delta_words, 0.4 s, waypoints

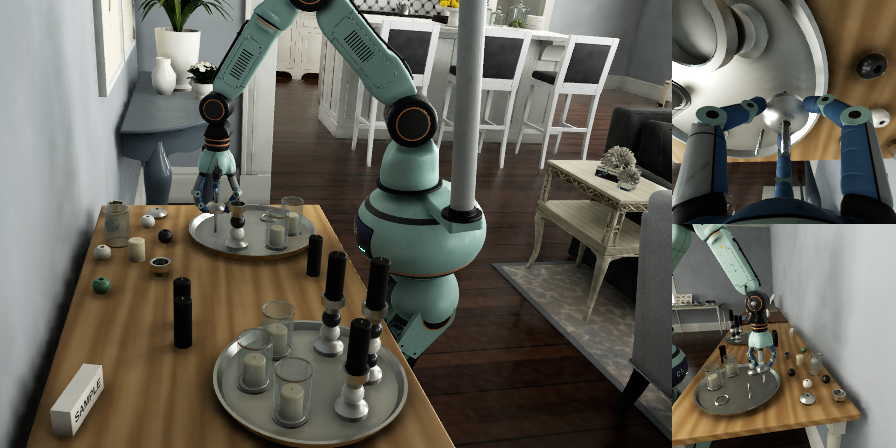R -253 568 1400, 0 100 0, -95 0 32, 48, tips 0 -31 146, 28 16 146, -28 16 146. Base. Camera 650, 4 39 92, 100 -9 0

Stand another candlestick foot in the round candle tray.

R down 37 tipaway 0 close 15t499509497i488494496m514491495 B500500500
